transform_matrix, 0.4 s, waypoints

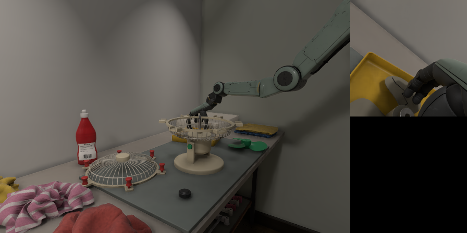R 703 -344 67, 1 -1 -100, 96 -29 1, 71, tips 19 11 149, 31 101 150, 8 101 150, -13 48 79. Base. Camera 482 812 347, 29 -94 -17, -96 -29 0
matrix: 0.287 0.958 0.005 0.703 0.958 -0.287 -0.007 -0.344 -0.005 0.007 -1.000 0.067; gripper: 0.071; thumb: 0.019 0.011 0.149; index: 0.031 0.101 0.150; middle: 0.008 0.101 0.150; ring: -0.013 0.048 0.079
base: 0.000 0.000 0.000

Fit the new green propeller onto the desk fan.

matrix: 0.315 0.949 0.002 0.684 0.949 -0.315 -0.004 -0.338 -0.003 0.003 -1.000 0.111; ring: -0.013 0.048 0.080
